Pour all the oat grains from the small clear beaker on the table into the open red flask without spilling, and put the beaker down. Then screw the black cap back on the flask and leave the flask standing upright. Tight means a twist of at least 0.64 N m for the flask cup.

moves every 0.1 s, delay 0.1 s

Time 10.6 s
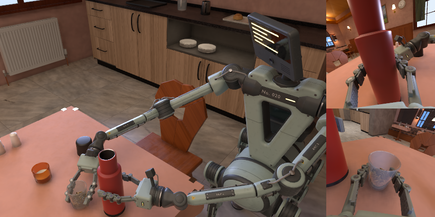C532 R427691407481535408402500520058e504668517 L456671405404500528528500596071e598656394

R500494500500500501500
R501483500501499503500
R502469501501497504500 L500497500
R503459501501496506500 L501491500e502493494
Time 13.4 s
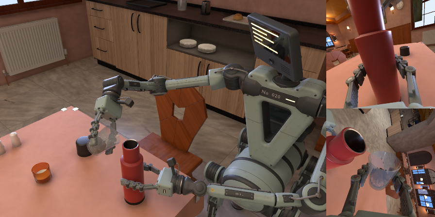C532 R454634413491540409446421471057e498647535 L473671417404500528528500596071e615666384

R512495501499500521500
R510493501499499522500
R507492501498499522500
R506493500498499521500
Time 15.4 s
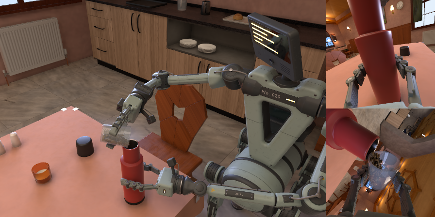C532 R463627413466516407524406475057e501646548 L473671417404500528528500596071e615666384

R497502499501500491500
R500500500500500501500
R503497501499500511500
R504497501499500509500
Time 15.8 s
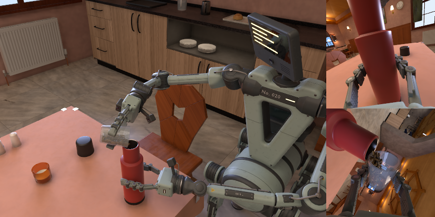C532 R463627413466516407525406475057e501646548 L473671417404500528528500596071e615666384

R502499500
R498501499500500495500
R497502499501500491500
R500500500500500500500
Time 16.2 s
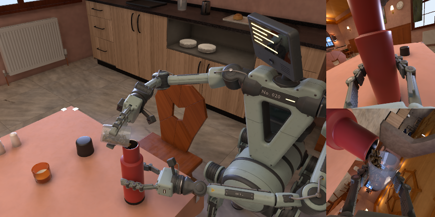C532 R463627413466517407521405475058e501646548 L473671417404500528528500596071e615666384

R504497501499500511500
R504498501499500510500
R501499500500500502500
R498501500500500494500
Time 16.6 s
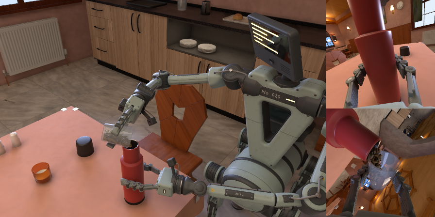C532 R464627413465513407530408475057e502647549 L473671417404500528528500596071e615666384

R497502500501500491500
R500500500500500500500
R504497500499500511500
R504498500499500510500
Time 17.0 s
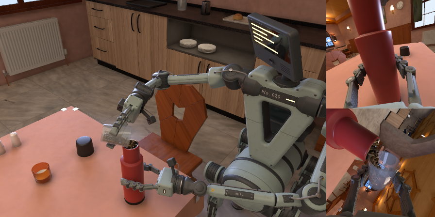C532 R464627413465513407531408476057e502647549 L473671417404500528528500596071e615666384

R501499500500500503500
R499501500501500495500
R497501500501500491500
R500499500500500500500
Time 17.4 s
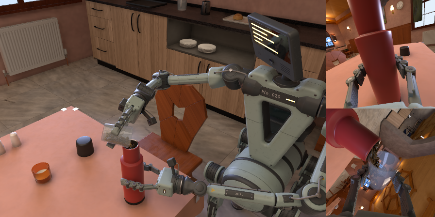C532 R463627413465515407527407475057e502646548 L473671417404500528528500596071e615666384

R503498500499500510500
R503499500499500509500
R502499500
R501499500500500501500
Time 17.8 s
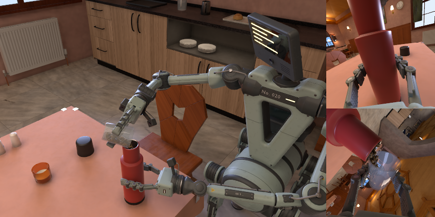C532 R464626413464510407537410476057e502647549 L473671417404500528528500596071e615666384

hold
R500500500
hold
hold
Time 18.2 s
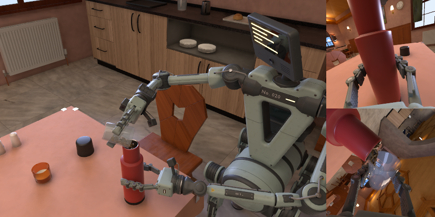C532 R465626413464510407537410476057e502647549 L473671417404500528528500596071e615666384

hold
hold
hold
hold
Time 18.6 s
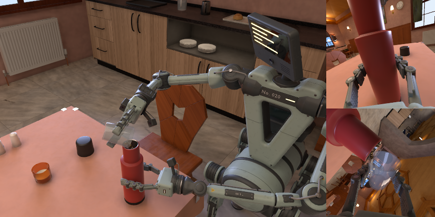C532 R465626413464510407537410476057e502647549 L473671417404500528528500596071e615666384

hold
hold
hold
hold
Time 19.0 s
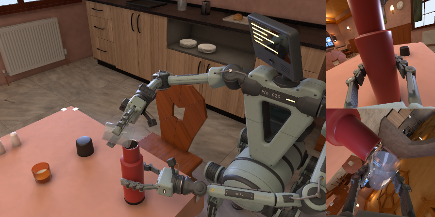C532 R465626413464510407537410476057e502647549 L473671417404500528528500596071e615666384

hold
hold
hold
hold
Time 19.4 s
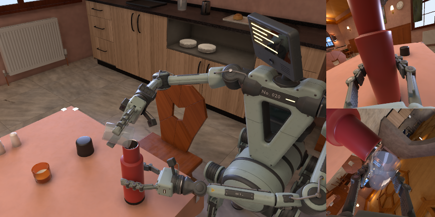C532 R465626413464510407537410476057e502647549 L473671417404500528528500596071e615666384

R498500500500500494500
R495500501501500486500
R492502500502500478500
R489504500502500473500
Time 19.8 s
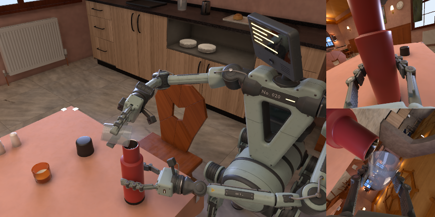C532 R462627413466518408518405475057e501646548 L473671417404500528528500596071e615666384

R488508499502500470500
R487510499503500468500
R487511499503500467500
R487510499502500467500
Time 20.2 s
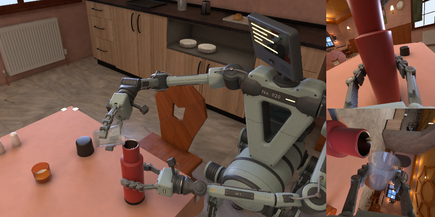C532 R457631413480535408472408472057e499646540 L473671417404500528528500596071e615666384

R485510498501502468500
R482510497500504468500
R475511496498509470500
R468511494496514472500
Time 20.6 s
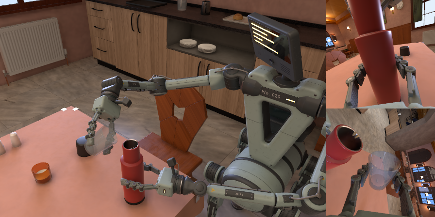C532 R448635412493539408430433476057e497647531 L473671417404500528528500596071e615666384

R467514493495516473500
R468518493495516474500
R472527494496515477500
R477536496496513480500
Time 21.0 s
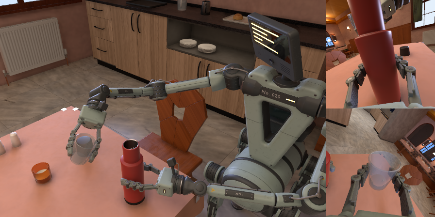C532 R435644409488536408406466499057e497649525 L473671417404500528528500596071e615666384

R482545498497511483500
R488550498497509486500
R492552499498507489500
R495553499499506491500
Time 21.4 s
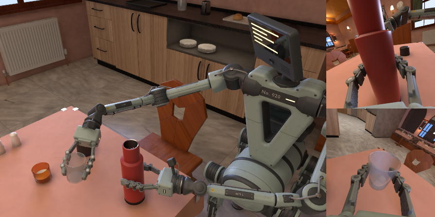C532 R428665408483535408402488513057e499658523 L473671417404500528528500596071e615666384

R495552500499505492500
R496549500499505492500
R497538500
R499527500500502498500
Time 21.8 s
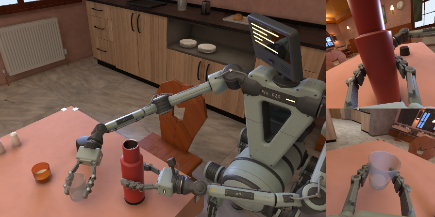C532 R427686408481535408402499520057e503666520 L473671417404500528528500596071e615666384

R500517500
R501510500500500499540
R500504500
hold
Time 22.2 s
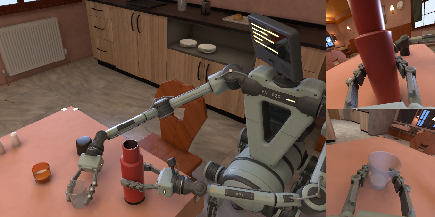C532 R427691408481535408402501521058e504668519 L473671417404500528528500596071e615666384

hold
hold
hold
R500500500
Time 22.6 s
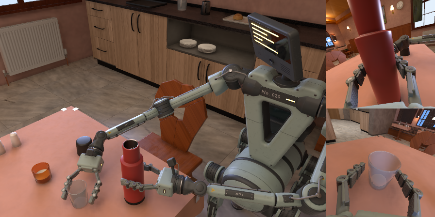C532 R427692408481535408402501520098e504668518 L473671417404500528528500596071e615666384

hold
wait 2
R502490508500500500510
R503479517
R503470527501500500500
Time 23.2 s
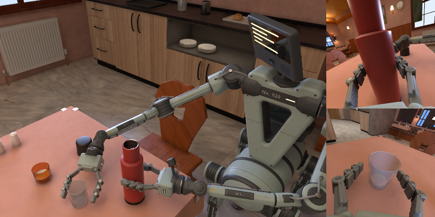C532 R427689410481535408402501521098e503666524 L473671417404500528528500596071e615666384

R504465533502501499500
R501469541507506496500
R498478546513510492500
R494485548516513490500
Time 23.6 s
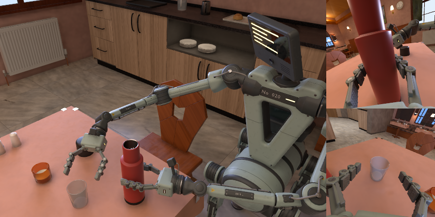C532 R428675426476543413404503528108e502654543 L473671417404500528528500596071e615666384

R492491548518515489500
R491495548518516489500
R491497550519516489500
R491500552519516489500
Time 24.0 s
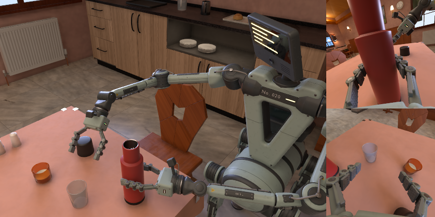C532 R426672448468568434414508551108e502642551 L473671417404500528528500596071e615666384

R491502553519516489500
R491505555519516489500
R491507554518516489500
R493506545515513491500
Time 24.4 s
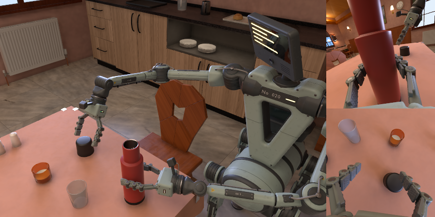C532 R422673471469588464430505572108e501638551 L473671417404500528528500596071e615666384

R496504532511509494500 L500500500
R498503517507505496500
R499501505
R500500500501500500500
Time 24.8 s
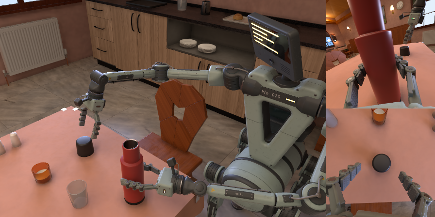C532 R421674483473594479440500580108e500637550 L473671417404500528528500596071e615666384

R500500500
R499501500500500500490
R498507498
R496514497
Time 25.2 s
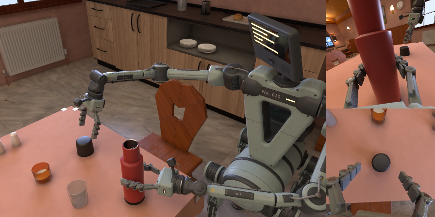C532 R420675483473594479439500580108e500637549 L473671417404500528528500596071e615666384

R494521496
R492524494
R492526494
R493526495
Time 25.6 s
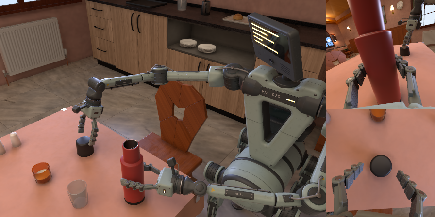C532 R418684481473594479439500579098e499641546 L473671417404500528528500596071e615666384

R494521495
R496514497500500501460
R498507499500500501460
R499502499500500500460
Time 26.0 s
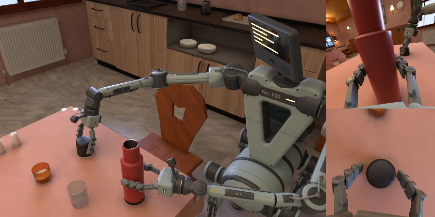C532 R415693479473594480439500580098e499643544 L473671417404500528528500596071e615666384

hold
R500500500500500500467
hold
hold
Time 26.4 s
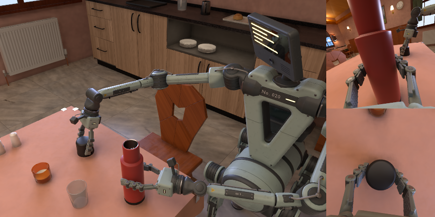C532 R415693479473594480439500580071e499643543 L473671417404500528528500596071e615666384

R500500500
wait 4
R501499499
R505490494500497500500
R511480489500495500500
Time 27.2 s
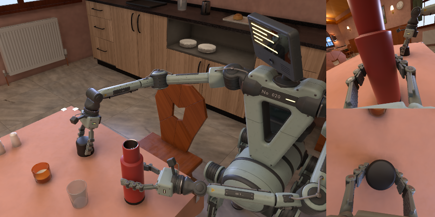C532 R416692479473594480439500579071e499642543 L473671417404500528528500596071e615666384

R517469483500493500500
R521462478500490500500
R522459476500490499500
R522459476500490499500
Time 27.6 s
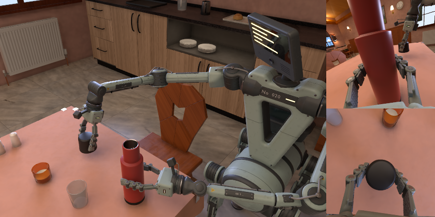C532 R423678471475594476430499571071e498639542 L473671417404500528528500596071e615666384

R523459476500489500500
R523459476500489500500
R522459476500490499500
R522459476500490499500
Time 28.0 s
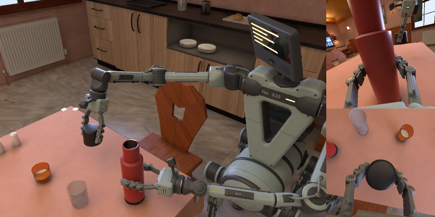C532 R433659460480594473419499559071e496635535 L473671417404500528528500596071e615666384

R523459476500490499500
R522460476500490500500
R523461475500489500500
R525463474500488500500
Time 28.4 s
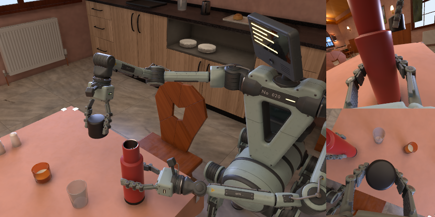C532 R443641449485594470411500545071e494628524 L473671417404500528528500596071e615666384

R528468471500486500500e500478479
R531475468500484500500e501474483
R534483465499483500500e502481483
R535490463499481499500e502488477
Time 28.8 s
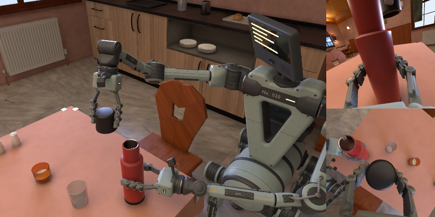C532 R456628435491594468403499524071e494619515 L473671417404500528528500596071e615666384

R536496463500480499500e503489478
R535499464500481499500e504492478
R529500471499484500500e503496479
R521500479499488500500
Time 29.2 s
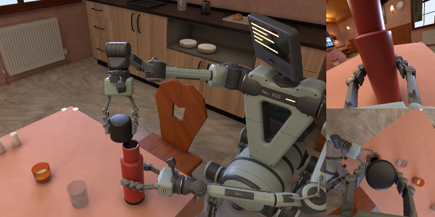C532 R471626419502594467400500495071e495615505 L473671417404500528528500596071e615666384

R511500490
hold
hold
hold
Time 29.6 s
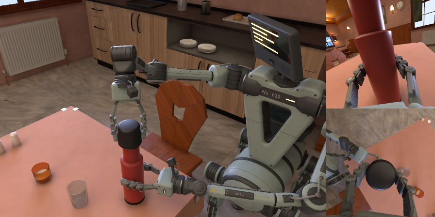C532 R475626415504594466401500488071e496615503 L473671417404500528528500596071e615666384

R500503500
R501508501
R501515501
R500521501
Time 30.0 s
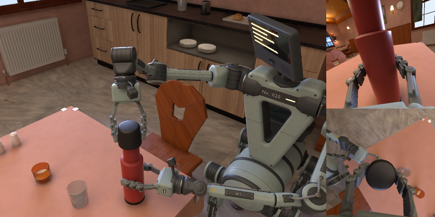C532 R475629415504594466401500488071e495617505 L473671417404500528528500596071e615666384

R500523501500499499500
R500522500
R500518500500500500500
R500514500
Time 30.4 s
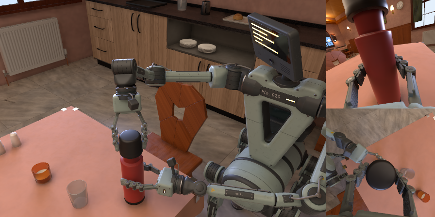C532 R475639415505594466401501487071e494623508 L473671417404500528528500596071e615666384

R500509500
R500505500500501500500
R500503501500509500500
R499503501500519500500
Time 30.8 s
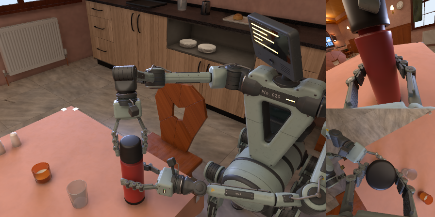C532 R476642415504594466401500489071e494624509 L473671417404500529529501596071e615666384

R498503500501528500500
R498503500501535500500
R498503501500538500500
R498502502500539500500
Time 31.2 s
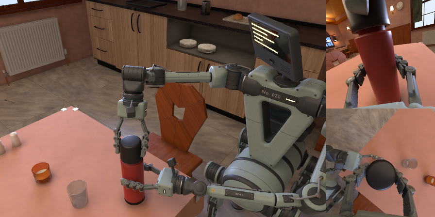C532 R475642415488594468406500534071e494623510 L473671417404499529529501596071e615666384

R498503501501539500500
R499503501501539500500
R499502502501539500500e503491486
R499502502501539500500e504484486
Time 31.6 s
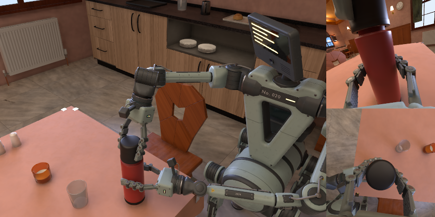C532 R475642416473594480441500581071e495620504 L473671417404499529529501596071e615666384

R500502501501539500500e506475486
R500503501501539500500e508469486
R500503502501539500500e511465485
R500502502501537500500e513467483
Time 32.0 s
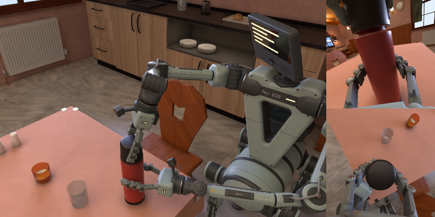C532 R475642416466594499496500600071e498607498 L473671417404499529529500596071e615666384

R500502501501531500500e512477483
R500502501501524500500e510483486
R500502501501513500500
hold
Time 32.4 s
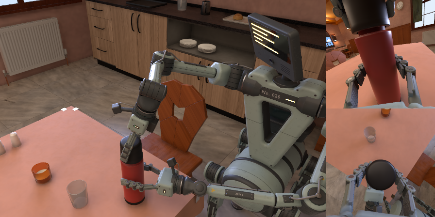C532 R475642416469594513537500593071e502599492 L473671417404500529529500596071e615666384

hold
R500502500501500500525
hold
hold
hold
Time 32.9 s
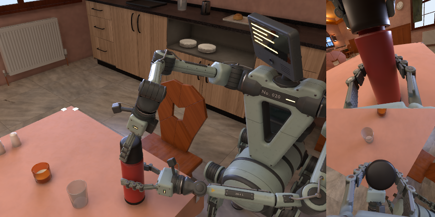C532 R475643417469594513538500592073e502600492 L473671417404500529529500596071e615666384

hold
hold
hold
hold
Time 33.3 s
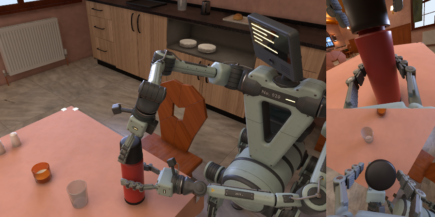C532 R475643417469594514538499592096e502600492 L473671417404500528528500596071e615666384

R500500500500499500500
R500500500500489499500
R500499500500477498500
R500499499500466496500
R500500499501457495500
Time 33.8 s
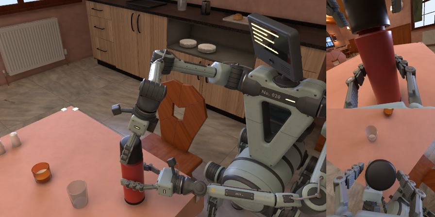C532 R475643416468595506514499599096e500600497 L473671417404500528528500596071e615666384

R500500499501454495500
R500499499501453495500
R501499499501453495500e495506515
R501500499502453496500
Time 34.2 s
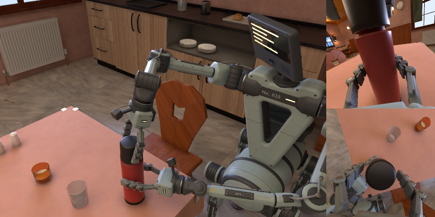C532 R475642416478597488446498584096e498604506 L473671417404500528528500596071e615666384

R501500500503453497500
R500500500504453498500
R500500500504453499500
R501501500505453500500
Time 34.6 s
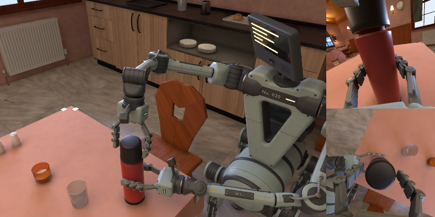C532 R475642416494598483404499527096e497606506 L473671417404500528528500596071e615666384

R501500500505453500500
R501500500505453500500
R501500501504453501500
R500500501503453503500e504496488
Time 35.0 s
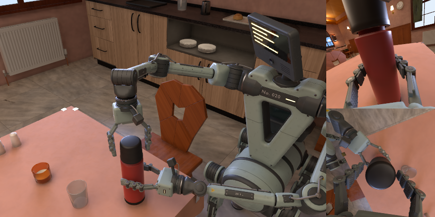C532 R476642416505599490410500456096e498607499 L473671417404500528528500596071e615666384

R499500500502453504500
R500500500502453504500
R500501501502453504500
R500500500502455504500
